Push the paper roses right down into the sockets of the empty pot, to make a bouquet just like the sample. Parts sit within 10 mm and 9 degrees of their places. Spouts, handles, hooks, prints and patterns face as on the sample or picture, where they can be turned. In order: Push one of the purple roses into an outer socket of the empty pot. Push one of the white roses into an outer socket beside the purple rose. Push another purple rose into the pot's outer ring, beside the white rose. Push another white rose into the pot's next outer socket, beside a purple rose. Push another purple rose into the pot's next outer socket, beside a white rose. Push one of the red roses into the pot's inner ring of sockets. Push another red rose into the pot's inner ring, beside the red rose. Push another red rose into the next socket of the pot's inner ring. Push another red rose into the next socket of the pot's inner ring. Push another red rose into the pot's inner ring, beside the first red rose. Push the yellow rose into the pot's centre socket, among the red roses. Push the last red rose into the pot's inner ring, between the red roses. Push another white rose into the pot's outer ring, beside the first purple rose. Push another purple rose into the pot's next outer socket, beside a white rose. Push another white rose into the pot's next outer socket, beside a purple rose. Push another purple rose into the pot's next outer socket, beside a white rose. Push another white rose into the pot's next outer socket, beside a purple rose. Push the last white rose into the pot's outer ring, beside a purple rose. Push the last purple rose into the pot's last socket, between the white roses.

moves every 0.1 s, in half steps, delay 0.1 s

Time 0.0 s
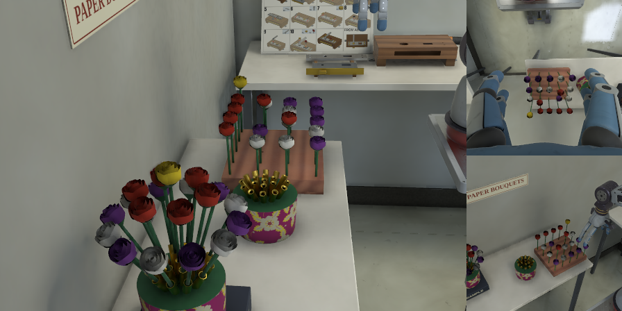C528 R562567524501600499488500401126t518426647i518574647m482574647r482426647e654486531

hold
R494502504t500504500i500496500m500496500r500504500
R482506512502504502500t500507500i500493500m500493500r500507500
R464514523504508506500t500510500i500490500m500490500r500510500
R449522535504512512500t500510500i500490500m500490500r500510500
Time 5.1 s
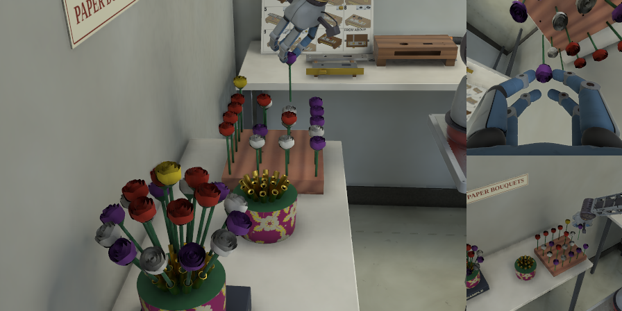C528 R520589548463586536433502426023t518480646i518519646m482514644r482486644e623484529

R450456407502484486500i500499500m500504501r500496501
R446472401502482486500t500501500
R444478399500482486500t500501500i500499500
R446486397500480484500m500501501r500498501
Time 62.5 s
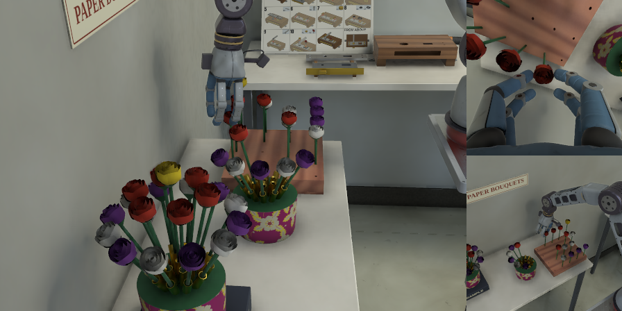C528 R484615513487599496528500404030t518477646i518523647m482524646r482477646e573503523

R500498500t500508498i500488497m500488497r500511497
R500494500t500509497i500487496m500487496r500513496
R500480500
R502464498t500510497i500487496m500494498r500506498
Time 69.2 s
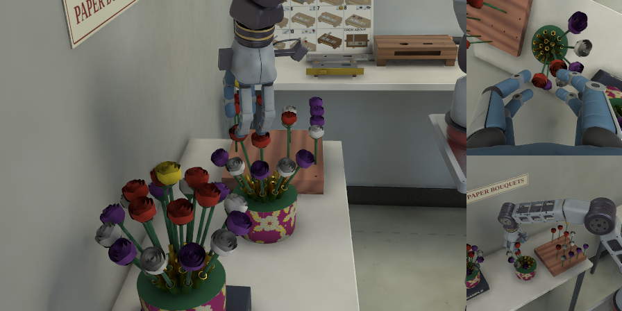C528 R497592456490597520528522407039t518472647i518527646m482528646r482472646e580506493

R500504502i500504501
R500494504
R498482512500498500500
R493478540496498500500i500500501
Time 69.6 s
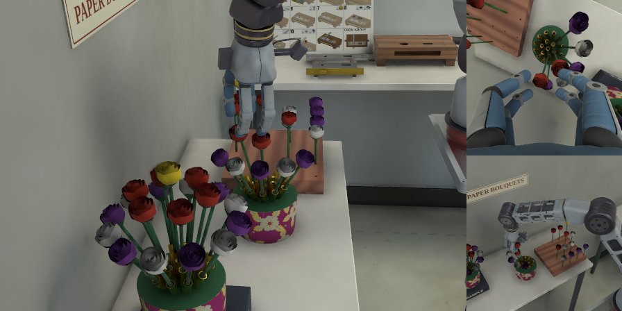C528 R497592457490597520528523407043t518472647i518531647m482528646r482472646e580506494

R487484572494498500500i500498499
R486498596492496502500i500497499
R486508604492494502500
R486516610490494500500
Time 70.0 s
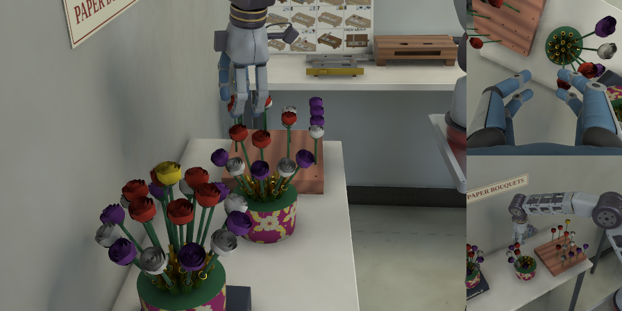C528 R494590472488598515530518406041t518472647i518529647m482528646r482472646e582502501

R484522608490494500500
R486524608488494500500
R486526606488492500500
R486530608488494500500
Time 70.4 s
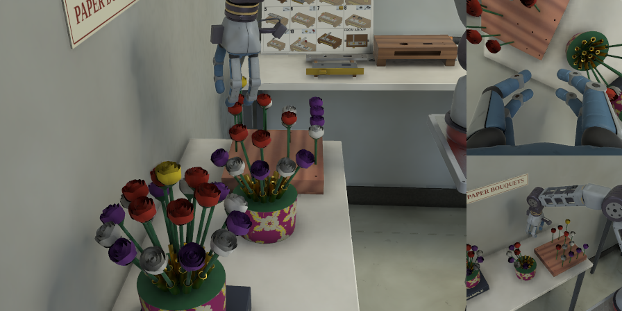C528 R491594493488599507534511407041t518472647i518529647m482528646r482472646e584498513

R486536606490494500500
R488540604490494500500
R488544598490494500500
R490550584492496500500
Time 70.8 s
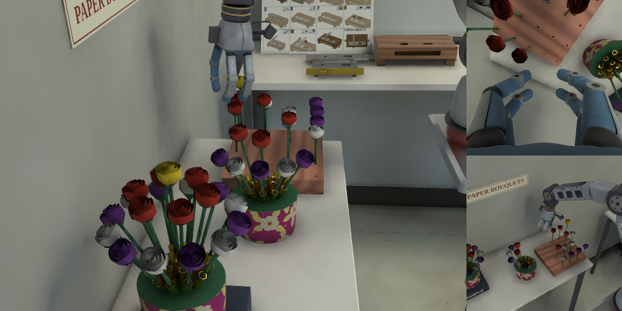C528 R488601515488599498539503408041t518472647i518529647m482528646r482472646e582498523

R491552566
R495550538498498500500
R498544514
R498526502
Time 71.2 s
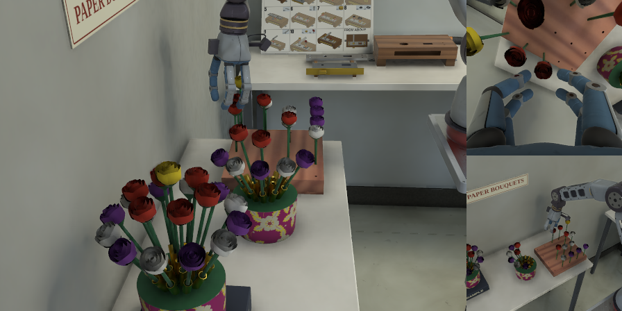C528 R487612526488599494540500408041t518472647i518529647m482528646r482472646e577500529

R500512500
hold
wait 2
R500502498t500504500i500496500m500497500r500503500
Rt500506500i500495500m500495500r500505500
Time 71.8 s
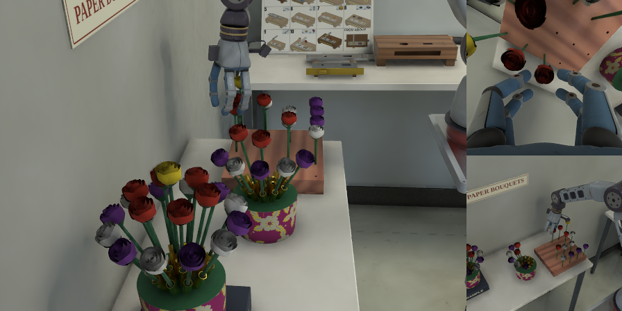C528 R487614526488599494540500408041t518472647i518529647m482528646r482472646e575501530

R500502498t500506500i500495500
Rt500504500i500495500m500495500r500505500
Rt500503499i500496499
Rt500506498i500491498m500493498r500507498
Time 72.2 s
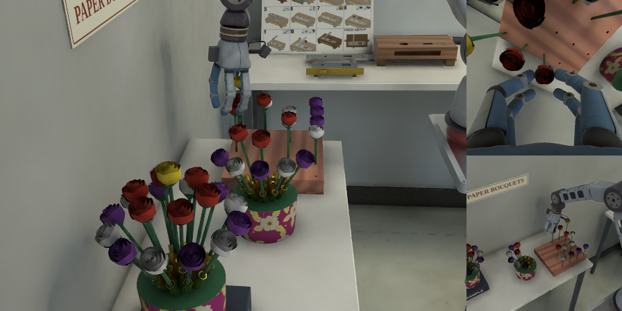C528 R487614526488599494540500408029t518478647i518524647m482523646r482477646e575502529

R500498500t500510496i500487495m500489496r500511496
R500494500i500487496m500489496r500511496
R500482500t500510497i500487496
R500466500t500509498i500488497m500497500r500503500
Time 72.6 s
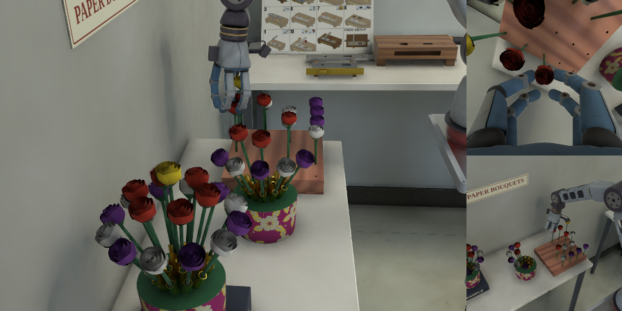C528 R487614526488599494540500408025t518480646i518521646m482513643r482487643e575501529

R504442494500500502500t500507498i500490497m500501501r500499501
R508426482502502502500t500504499i500493498m500504502r500496502
R519426452502502504500t500503499i500495499m500506502r500494502
R529440425502504504500t500502500i500497500m500506502r500494502
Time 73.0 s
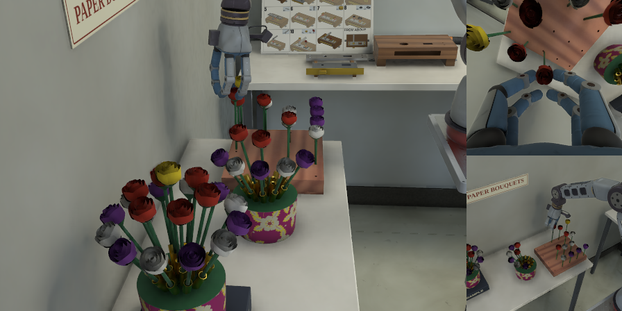C528 R488603525487599495540501408022t518482646i518520646m482511643r482489643e581498529

R536450407504504506500t500501500i500498500m500506502r500495502
R536458403506506508500i500499500r500496501
R538464399506506510500t500501500m500503501r500497501
R540468399504506510500m500502500r500497500
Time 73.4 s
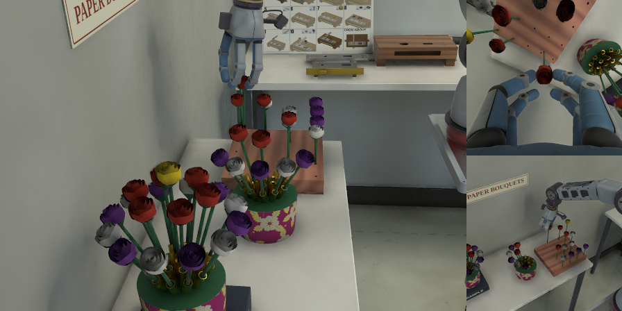C528 R494592507482598499537505407024t518481647i518521647m482518646r482482646e591493522

R540472399504506510500t500500499i500499499m500502500
R538476399506506508500
R538478397506506508500i500500499
R538480397504506508500t500502500i500498500m500499500r500501500
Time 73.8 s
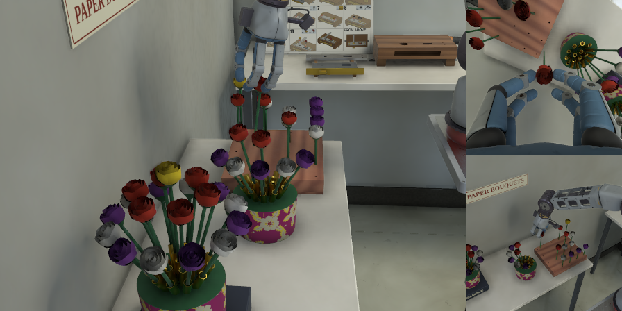C528 R502586487475597504532512406025t518480646i518521646m482520646r482480646e600490516

R538482395504504510500t500506499i500493498m500493498r500507498
R536488397504504508500t500509497i500487496m500489496r500511496
R534498405502504506500t500507497i500489496m500491497r500509497
R527510419502504504500t500506499i500491498m500497500r500503500
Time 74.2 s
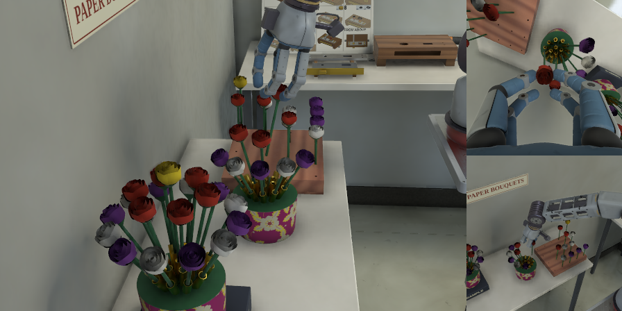C528 R510583466470595509528518406022t518482646i518520646m482515644r482485644e603490509

R515522448t500503500i500494499m500503502r500497502
R504530474500500502500i500496500m500505502r500495502
R498524494t500502499i500497499m500505501r500495501
R500512498t500502499i500498499m500504501r500496501
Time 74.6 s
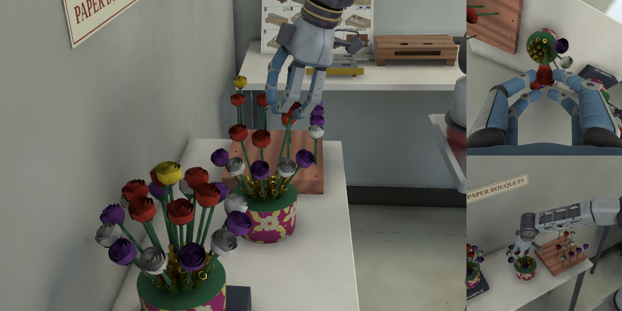C528 R513586454468594510526519405022t518482647i518519646m482514645r482486644e602492503

Rt500501499m500504501r500496501
R500500500t500501500i500499500
Rr500498501
Rt500501500i500499500
Rm500501501
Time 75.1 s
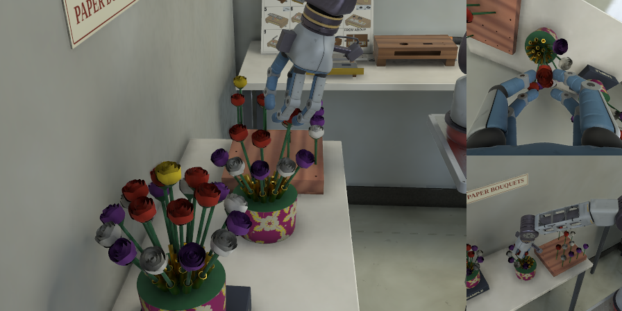C528 R513588454467594510526519405023t518481647i518521647m482519646r482481646e602492503

R496502502502500498500r500499500
R492506504i500499500m500501500
R492510504
R496510502500502498500
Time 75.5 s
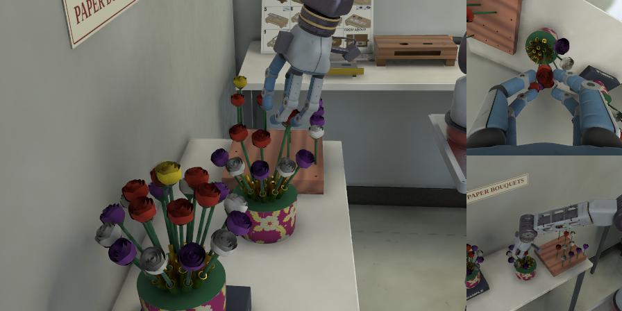C528 R512589454468594511526520406024t518481647i518521647m482520646r482480646e601493502

R498512502
R498510502
R498508502
hold
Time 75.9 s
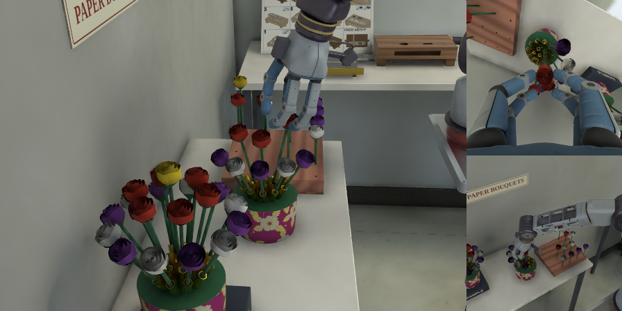C528 R512591455469594511526519405024t518481647i518521647m482520646r482480646e599493502

hold
R500500500
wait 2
R500502500t500504499i500493498m500496499r500504499
R500504500t500507497i500488496m500491497r500509497
R498506502t500510497i500485495m500488496r500512496
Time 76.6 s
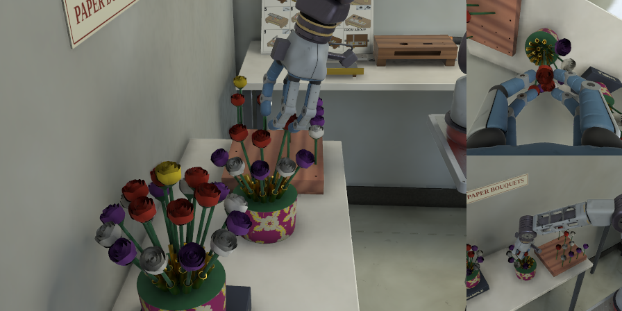C528 R511591455469594511526519405024t518481647i518521647m482519646r482481646e599494502

R498508502t500509497
R498508502t500509497
R498508500t500509497
hold
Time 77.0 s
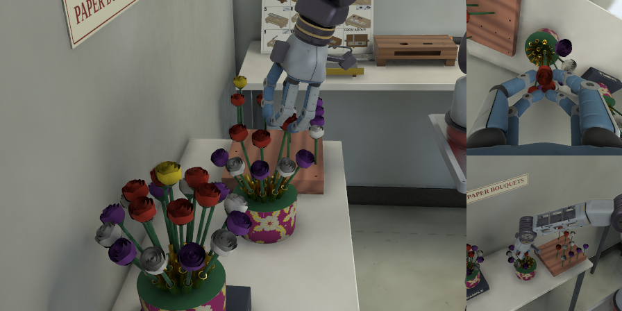C528 R511592455469594511526519405020t518483646i518519646m482508642r482492642e599494501

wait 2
R500502500t500504499i500494498
R500500500t500499500i500501500
R500496500m500501500r500499500
R502490498t500499500i500501500
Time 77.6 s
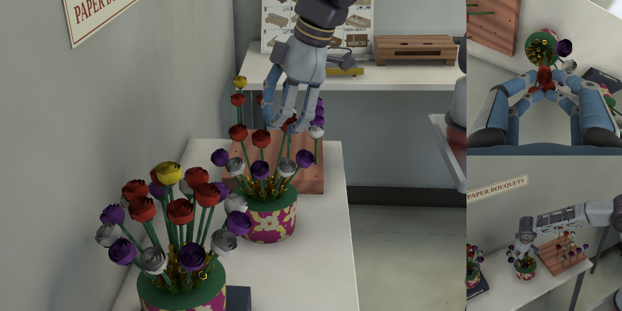C528 R511593455469595511526520405020t518483646i518519646m482508642r482492642e599494501

R504474500t500499500i500501500m500502500r500498500
R506458506t500499500i500501500m500502500r500498500
R500456522t500495500i500505500m500506501r500494501
R495470534t500492500i500509500m500514503r500487503
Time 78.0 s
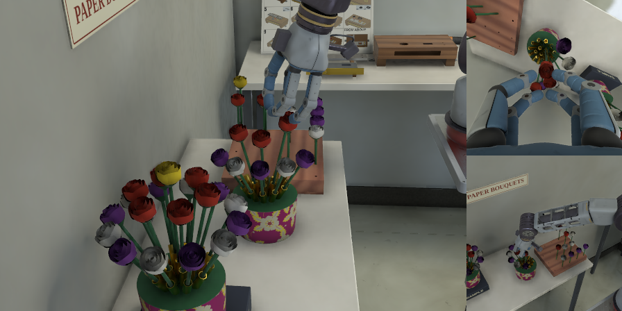C528 R512587456469594511526519405024t518481646i518520646m482510642r482490642e601493503

R493492528t500492500m500515503r500485503
R492512516i500504501m500512503r500488503
R494524506m500507502r500492502
R496524504m500504501
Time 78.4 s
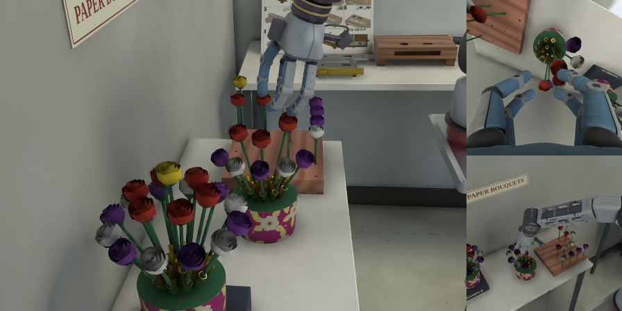C528 R510586461469594511526519405040t518472646i518528646m482525646r482475646e602492506

R496526502
R492528504
R494524504
R496518502i500502501m500501500
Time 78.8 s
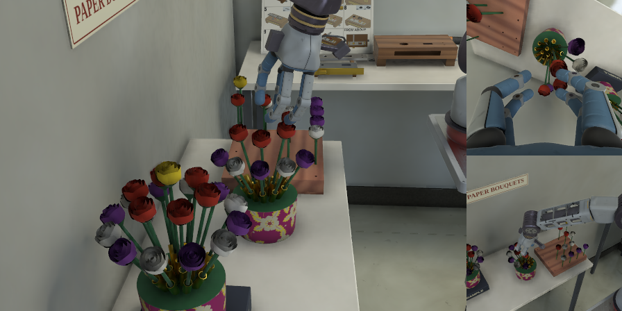C528 R510590461469595511526519405039t518472646i518527646m482527646r482473646e600492505

hold
Ri500503501
hold
hold
R502492504i500503501
